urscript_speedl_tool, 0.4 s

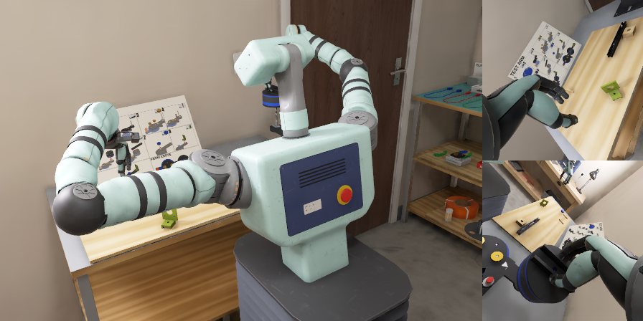R 108 394 1526, -1 100 0, -89 0 -46, 28, tips 12 19 104, 20 59 105, 6 60 105. L -335 462 1005, 0 100 0, 9 0 -100, 32, tips 12 -17 105, 20 -62 106, 6 -62 105. Base. Camera 692, -2 41 91, 100 5 0

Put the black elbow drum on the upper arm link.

speedl(in_tool([0.002, 0.000, 0.013, 0.00, 0.00, 0.00]), a=5) # right
rq_move(212) # right
set_thumb([0.000, 0.000, 0.000]) # right
set_index([0.000, 0.000, 0.000]) # right
set_middle([0.000, 0.000, 0.000]) # right
speedl(in_tool([0.000, 0.000, 0.000, 0.00, 0.00, 0.00]), a=5) # left
rq_move(151) # left
set_thumb([0.000, 0.000, 0.000]) # left
set_index([0.000, 0.000, 0.000]) # left
set_middle([0.000, 0.000, 0.000]) # left
set_base([0.000, 0.000, 0.000])
